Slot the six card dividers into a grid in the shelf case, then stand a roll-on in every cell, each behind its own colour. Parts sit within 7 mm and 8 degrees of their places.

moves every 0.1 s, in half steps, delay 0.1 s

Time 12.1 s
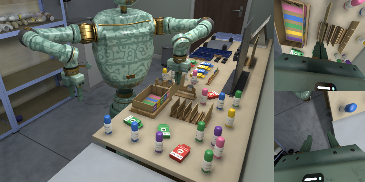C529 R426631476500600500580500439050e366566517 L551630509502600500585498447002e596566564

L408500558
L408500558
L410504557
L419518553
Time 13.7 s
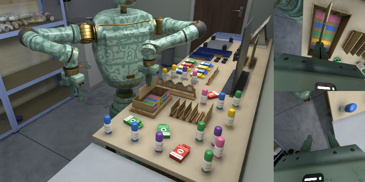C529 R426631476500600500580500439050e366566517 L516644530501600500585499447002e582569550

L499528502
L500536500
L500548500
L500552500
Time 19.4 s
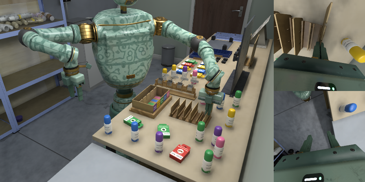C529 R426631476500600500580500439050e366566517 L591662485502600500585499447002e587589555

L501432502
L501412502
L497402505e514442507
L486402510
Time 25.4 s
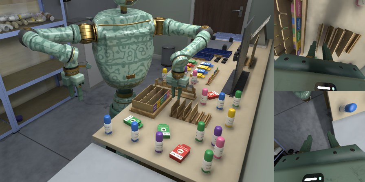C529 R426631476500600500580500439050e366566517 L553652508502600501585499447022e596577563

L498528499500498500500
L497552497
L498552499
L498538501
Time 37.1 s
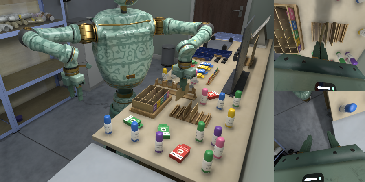C529 R426631476500600500580500439050e366566517 L559636504502600499571498430002e597572565

L471472514500538500500
L463480516500538500500
L456490520500536500500
L450496524500536500500
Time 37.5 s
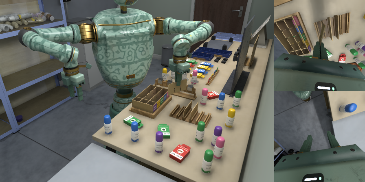C529 R426631476500600500580500439050e366566517 L552630507502600499548498412002e597570564

L448498524500536500500
L447500525500536500500
L447500527501536502500
L447498527501536502500
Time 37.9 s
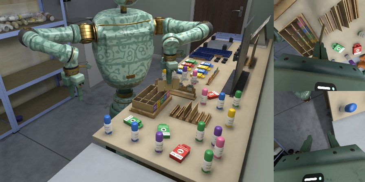C529 R426631476500600500580500439050e366566517 L540630512502600498522498402002e594571561

L447498525500536500500
L447500525500538500500
L447500525500536500500
L448500524501536502500
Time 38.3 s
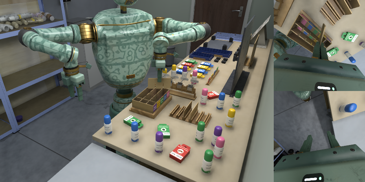C529 R426631476500600500580500439050e366566517 L528630517501600498493498400002e590571557

L454506523501536502500
L463516518498536501500
L474528511498536501500
L484536509500536500500
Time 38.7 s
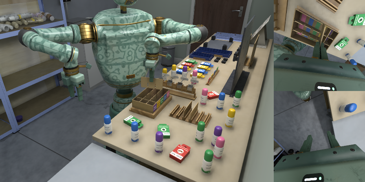C529 R426631476500600500580500439050e366566517 L519633522500600497465498406002e585574553

L493536504500528500500
L498530501498520501500
L500516500
L501504502500504500500
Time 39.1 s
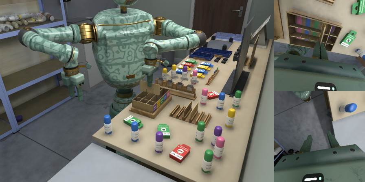C529 R426631476500600500580500439050e366566517 L517640522500600498448498415002e584582552

hold
hold
L501508502504498499500
L499518504505496497500
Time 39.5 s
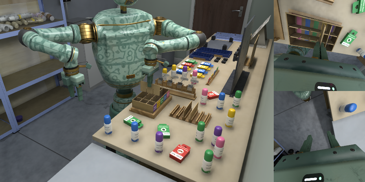C529 R426631476500600500580500439050e366566517 L517641522500600498447498415002e584582552

L499524502
L500524500e499526502
L501526502
L501528502
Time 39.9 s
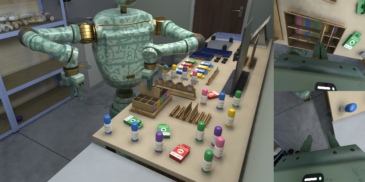C529 R426631476500600500580500439050e366566517 L517646523501600500448501414002e583586552

L500536500500500500500
L498546501
L500552500
L500550500
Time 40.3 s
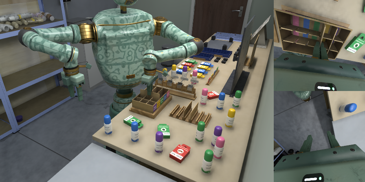C529 R426631476500600500580500439050e366566517 L517656523502600501448501415002e582592552

L500534500
L500518500
L500508500
hold
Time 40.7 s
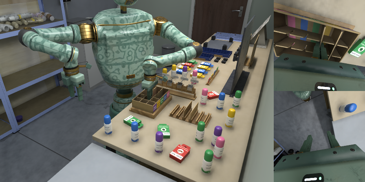C529 R426631476500600500580500439050e366566517 L517662523501600500448501415002e581598554

hold
L498504501500500500520
hold
hold
hold
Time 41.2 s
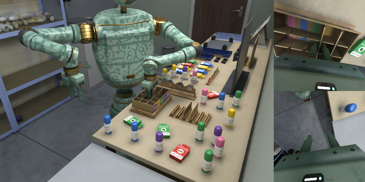C529 R426631476500600500580500439050e366566517 L517663523501600501448501415022e581598554

L501486502
L501464502
L501452502500496500500
L500450500500488500500
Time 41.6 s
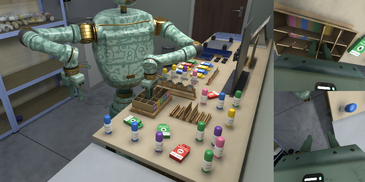C529 R426631476500600500580500439050e366566517 L517659523501600500448501415022e582596553

L502446499500478500500
L504440499500470500500
L510446497502466499500
L521458492502464499500
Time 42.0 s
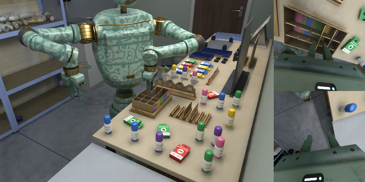C529 R426631476500600500580500439050e366566517 L517647522501600500462500407022e583586552

L535474484500462500500
L550488478500464500500
L557496474502464499500e527498524
L559498472502464499500
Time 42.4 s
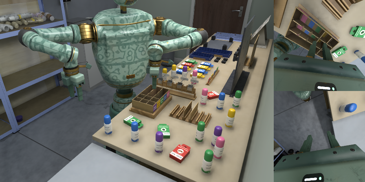C529 R426631476500600500580500439050e366566517 L525641519501600500489501401022e587579555

L559500472500464500500
L559500472499464498500
L559500472499464498500
L559500472500464500500
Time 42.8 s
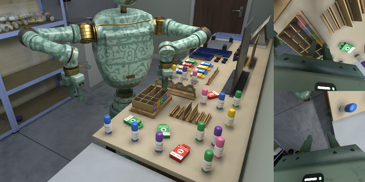C529 R426631476500600500580500439050e366566517 L538641513501600501518501402022e592578559

L559500474500464500500
L561500473500464500500
L559500472500464500500
L557500472500464500500
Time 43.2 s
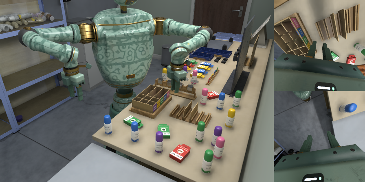C529 R426631476500600500580500439050e366566517 L552641507500600502545501410022e596578563

L553504475499464498500
L546512479499464498500
L537524482500464500500
L526538487500464500500
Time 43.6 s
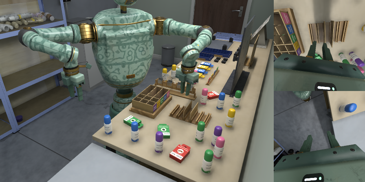C529 R426631476500600500580500439050e366566517 L564642501500600502568501427022e597578564

L515540494500468500500
L506536498500476500500
L500524500500484500500
L500510500
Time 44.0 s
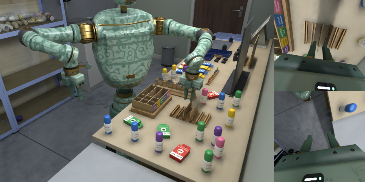C529 R426631476500600500580500439050e366566517 L568650499499600502583502445022e596582564

hold
hold
L500526500497500497500
L502550499495500495500
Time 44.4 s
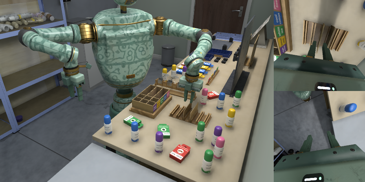C529 R426631476500600500580500439050e366566517 L568652499500600502585501447022e596582564

L502550499497500497500
L500536500
L498520501
hold
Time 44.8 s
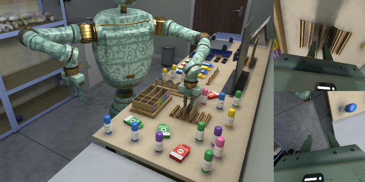C529 R426631476500600500580500439050e366566517 L568662499502600500585498447022e595588563

hold
L500498500500500500478
hold
L501498502
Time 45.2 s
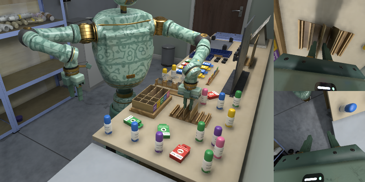C529 R426631476500600500580500439050e366566517 L568663499502600500585498447005e594589563

hold
L500496500
L500480500
L500458500
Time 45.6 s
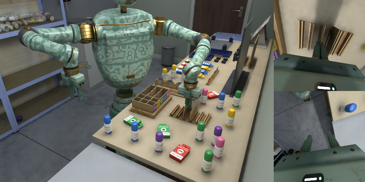C529 R426631476500600500580500439050e366566517 L568662499502600500585498447002e595588563

L501432502
L501414502500502500500
L499424502500508500500
L499442502500516500500
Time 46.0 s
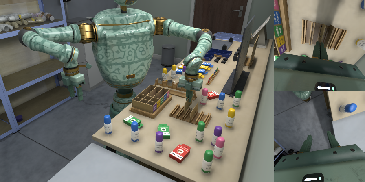C529 R426631476500600500580500439050e366566517 L568649499502600499585498447002e597581564

L497446503500526500500
L491446506500532500500
L483456515500536500500
L476464519500536500500
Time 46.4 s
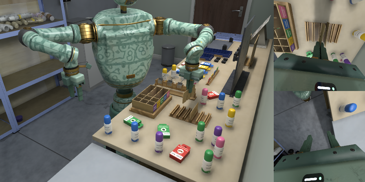C529 R426631476500600500580500439050e366566517 L567636500502600499574498432002e598575565

L467476525500536500500
L459486532500536500500
L452492538500536500500
L448496539500538500500
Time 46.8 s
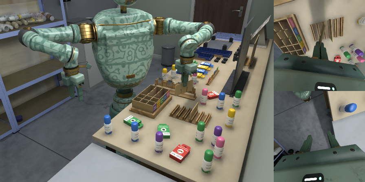C529 R426631476500600500580500439050e366566517 L560631505502600498552498414002e599573567

L448500539500538500500
L448500539500536500500
L447500541500536500500
L447500541502536499500
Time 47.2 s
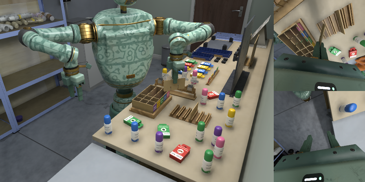C529 R426631476500600500580500439050e366566517 L548630513502600498525497403002e598573566

L448498539502536499500
L448498539500536500500
L447500541501536502500
L447500541501536502500
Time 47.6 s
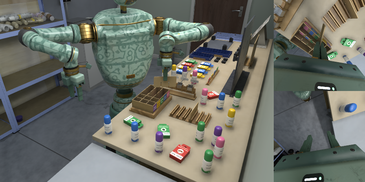C529 R426631476500600500580500439050e366566517 L536630522502600498497498400002e596573563

L452504536500536500500
L459512532500536500500
L469526523500538500500
L479538516500536500500
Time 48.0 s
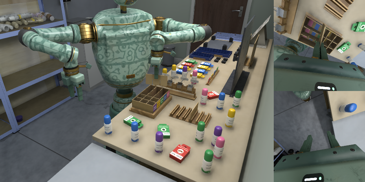C529 R426631476500600500580500439050e366566517 L525632530501600498469498405002e592575559

L490540509501528502500
L499532502499520502500
L500518500498510501500
hold
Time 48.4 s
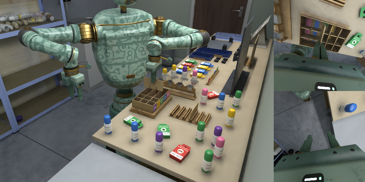C529 R426631476500600500580500439050e366566517 L523640532499600498449498414002e591583558

hold
hold
L502508501503500497500
L502516501507500496500
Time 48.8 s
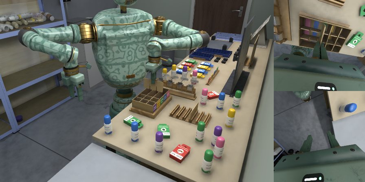C529 R426631476500600500580500439050e366566517 L523641532500600498448498415002e591584558

L500522500
L498526501
L501526502
L501528502
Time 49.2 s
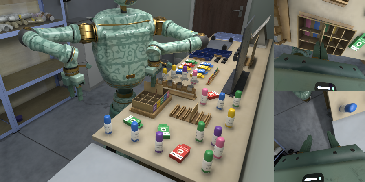C529 R426631476500600500580500439050e366566517 L523646532502600501448502415002e589587558

L500538500
L500546500
L500550500
L498548501
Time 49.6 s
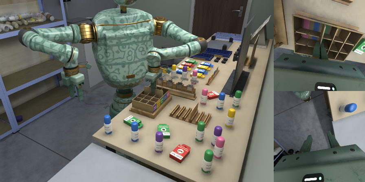C529 R426631476500600500580500439050e366566517 L523655532502600501447502415002e589593559

L498534501
L500520500
L500510500
hold
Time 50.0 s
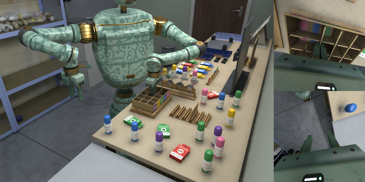C529 R426631476500600500580500439050e366566517 L523662532502600501447501415002e588599560

hold
L500502500500500500520
hold
hold
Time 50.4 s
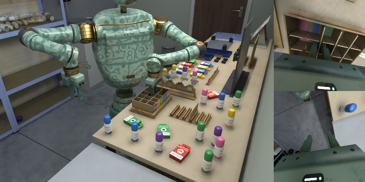C529 R426631476500600500580500439050e366566517 L523663532502600501447501415022e588599560

hold
L501486502e502498499
L501464502
L500450500500496500500
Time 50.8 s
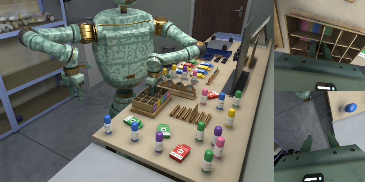C529 R426631476500600500580500439050e366566517 L523661532502600501447501415022e588599560

L500446500500488500500
L501444502502480499500
L504438499502470499500
L512444493500466500500
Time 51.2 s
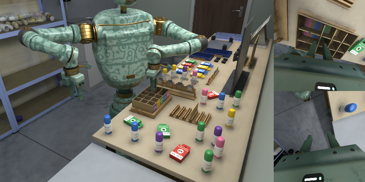C529 R426631476500600500580500439050e366566517 L523648532502600501458501409022e589590558

L526458483500464500500
L540476471502464499500
L552490463502464499500
L558498460500464500500
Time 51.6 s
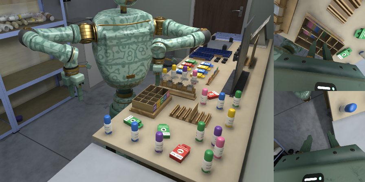C529 R426631476500600500580500439050e366566517 L530640527501600501485502401022e592580559

L559500457500464500500
L559500457499464498500
L559500457499462498500
L559500457500462500500
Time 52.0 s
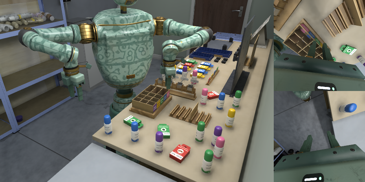C529 R426631476500600500580500439050e366566517 L543640517501600502513502401022e596579564

L559500457500464500500
L559498457500464500500
L559498457500464500500
L559500457499464498500
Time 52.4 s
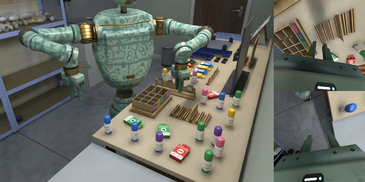C529 R426631476500600500580500439050e366566517 L557640508500600503541502409022e598578566

L557500458499464498500
L554504461498464501500
L550510464498464501500
L540522471499464498500
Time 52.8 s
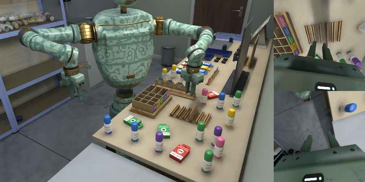C529 R426631476500600500580500439050e366566517 L570641498499600502565502424022e597578565

L527538478499464498500
L517544487500468500500
L507538496500474500500
L500526500500484500500
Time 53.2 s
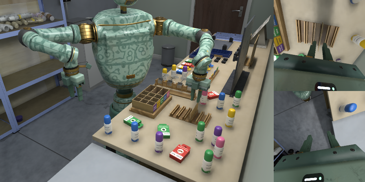C529 R426631476500600500580500439050e366566517 L575649494499600503582502443022e595582562

L500512500
hold
hold
hold
L501522502497500497500
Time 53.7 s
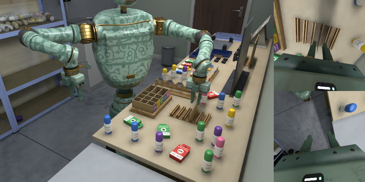C529 R426631476500600500580500439050e366566517 L576652494499600502585502447022e594584562

L501546502494498493500
L501548502
L501536502
L500518500
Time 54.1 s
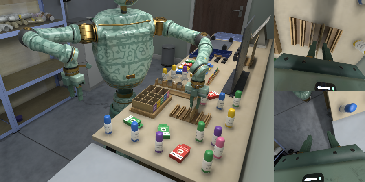C529 R426631476500600500580500439050e366566517 L576659494502600500585498447022e594588562

hold
hold
L501498502500500500478
hold
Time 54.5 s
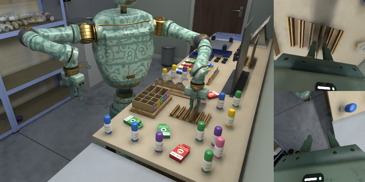C529 R426631476500600500580500439050e366566517 L576662494502600500585498447022e594589562

hold
hold
L498496501
L498480501
